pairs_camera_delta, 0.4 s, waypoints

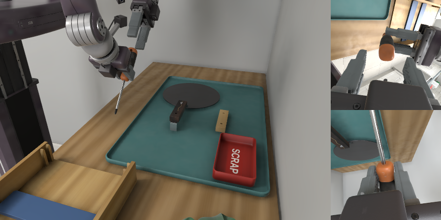R -115 -103 722, 21 28 94, -95 -15 26, 27. L -86 -212 756, -21 95 -23, -21 -28 -94, 60. Base. Camera 456, 0 -87 -49

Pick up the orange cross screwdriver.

R: position x=+0 y=+0 z=+0 grip=-27 | L: position x=-8 y=+28 z=-8 rotation rx=-0.4 ry=-1.5 rz=-0.2 | base forward=+0 left=+0 turn_left=+0.0
